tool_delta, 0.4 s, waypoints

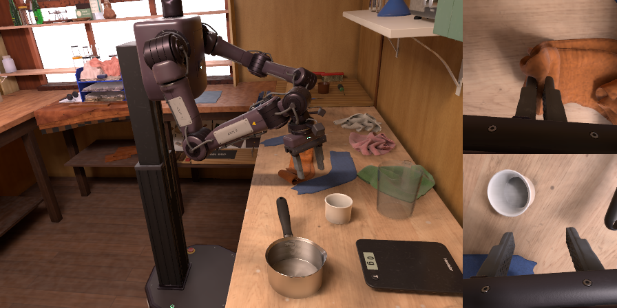R 196 471 882, 18 98 -7, -90 14 -42, 60. L 241 571 1255, 9 100 -2, -24 1 -97, 7. Base. Camera 1514, -3 42 91, 100 7 0

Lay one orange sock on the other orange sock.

R500500500 L475579449500511546498 B500500500
